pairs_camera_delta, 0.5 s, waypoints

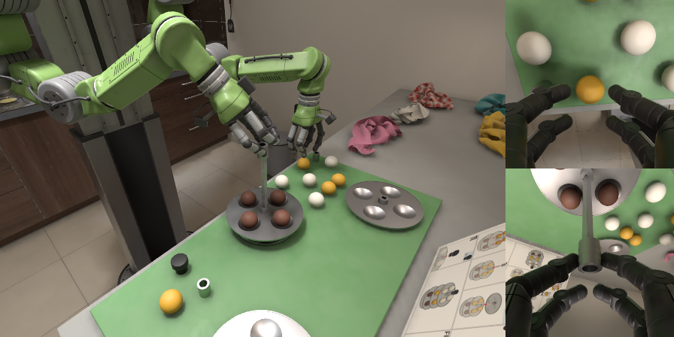R 32 -56 562, 64 65 40, 4 -55 83, 18, tips 18 -17 147, 18 18 147, -18 11 145, -18 -11 144. L 166 -63 848, 3 84 55, -76 38 -53, 37, tips 19 26 146, 18 -27 146, -18 -26 146, -18 26 146. Base. Camera 503, -3 -84 -55

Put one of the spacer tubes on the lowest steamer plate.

R: position x=+4 y=+72 z=+46 grip=-14 thumb thumb_x=+0 thumb_y=+5 thumb_z=-1 index index_x=+0 index_y=-8 index_z=-2 middle middle_x=+0 middle_y=+0 middle_z=+0 ring ring_x=+0 ring_y=+0 ring_z=+0 | L: position x=+0 y=+0 z=+0 grip=+1 thumb thumb_x=+0 thumb_y=-1 thumb_z=+0 index index_x=+0 index_y=-1 index_z=+0 middle middle_x=+0 middle_y=+0 middle_z=+0 ring ring_x=+0 ring_y=+0 ring_z=+0 | base forward=+0 left=+0 turn_left=+0.0
